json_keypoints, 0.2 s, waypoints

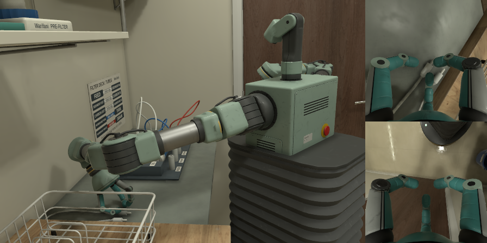R 273 -311 140, -24 -5 -97, 93 25 -25, 33, tips 0 -24 133, 21 13 133, -21 12 132. L 301 504 16, -51 -28 -82, -71 -40 58, 31, tips 0 24 133, 21 -12 133, -22 -5 130. Base. Camera -537 898 552, 76 -59 -27, -63 -77 -6
{"right": {"points": [302.6, -304.8, 256.6, 248.7, -317.8, 147.0, 297.9, -304.4, 133.9], "thumb": [0.0, -24.4, 132.5], "index": [20.8, 12.5, 132.7], "middle": [-21.0, 12.1, 132.5]}, "left": {"points": [361.4, 537.9, 113.4, 282.5, 493.8, 30.5, 318.8, 514.3, 0.8], "thumb": [0.0, 23.9, 132.7], "index": [20.9, -12.1, 132.5], "middle": [-22.2, -4.6, 130.0]}, "base": [0.0, 0.0, 0.000]}

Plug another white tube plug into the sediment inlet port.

{"right": {"points": [302.9, -304.1, 256.9, 249.0, -317.2, 147.3, 298.2, -303.9, 134.1], "thumb": [0.0, -24.7, 132.8], "index": [21.3, 12.2, 132.1], "middle": [-21.7, 12.4, 132.5]}, "left": {"points": [367.0, 534.6, 128.0, 285.1, 488.7, 47.6, 327.1, 512.1, 13.2], "thumb": [0.0, 24.3, 132.7], "index": [21.4, -12.6, 132.5], "middle": [-28.2, -18.6, 137.0]}, "base": [0.0, -0.1, 0.000]}
